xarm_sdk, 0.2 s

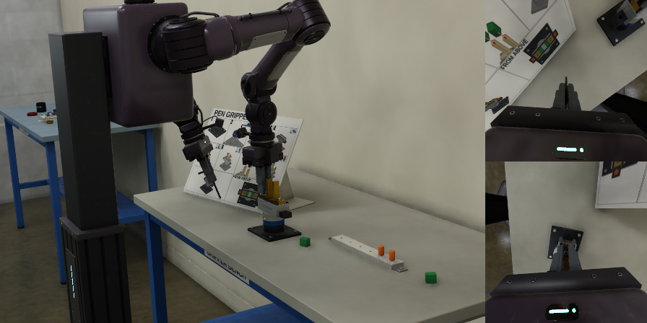R 375 19 116, 0 0 -100, 96 28 -1, 9. L 320 236 110, 25 -23 -94, -65 -76 1, 5. Base. Camera -551 -1636 621, 45 86 -22, 88 -47 -5
right.set_servo_cartesian([374.5, 19.2, 116.1, -179.7, 0.1, 106.1])
right.set_gripper_position(69)
left.set_servo_cartesian([320.3, 235.7, 109.7, 179.4, -20.1, -40.6])
left.set_gripper_position(36)
base.move(0.0, 0.0, 0.0)

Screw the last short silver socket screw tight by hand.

right.set_servo_cartesian([378.3, 18.5, 115.4, -179.9, 0.0, 78.3])
right.set_gripper_position(0)
left.set_servo_cartesian([320.6, 235.2, 109.8, 179.5, -20.1, -40.6])
left.set_gripper_position(3)
base.move(0.0, -0.1, 0.0)
